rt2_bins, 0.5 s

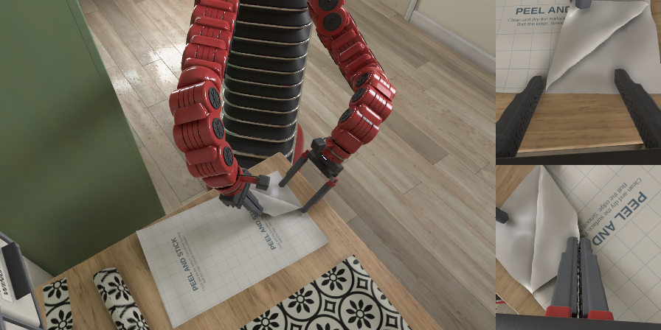R 643 99 830, -9 40 -91, 97 -18 -17, 2. L 576 183 815, 50 -50 -70, -71 -70 -1, 80. Camera 1039 149 1595, -56 -11 -82, -19 98 0

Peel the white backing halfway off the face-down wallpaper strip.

0 126 133 127 130 127 126 255 120 129 127 128 129 147 0
